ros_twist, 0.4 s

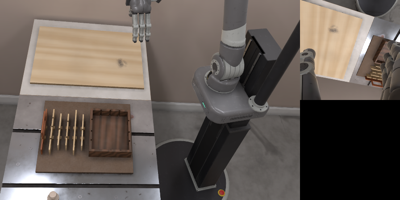R 377 -351 1256, 0 0 -100, 0 100 0, 152, tips 0 -92 176, 30 90 178, 0 90 178, -30 90 178. Base. Camera 884 967 2384, -30 -58 -76, -95 28 16

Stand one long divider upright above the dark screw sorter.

twist: {linear: {x: 0.000, y: 0.000, z: 0.000}, angular: {x: 0.00, y: 0.00, z: 0.00}}
gripper: {position: 0.152}
thumb: {thumb_x: 0.000, thumb_y: 0.000, thumb_z: 0.000}
index: {index_x: 0.000, index_y: 0.000, index_z: 0.000}
middle: {middle_x: 0.000, middle_y: 0.000, middle_z: 0.000}
ring: {ring_x: 0.000, ring_y: 0.000, ring_z: 0.000}
cmd_vel: {linear: {x: 0.073, y: 0.000}, angular: {z: 0.000}}
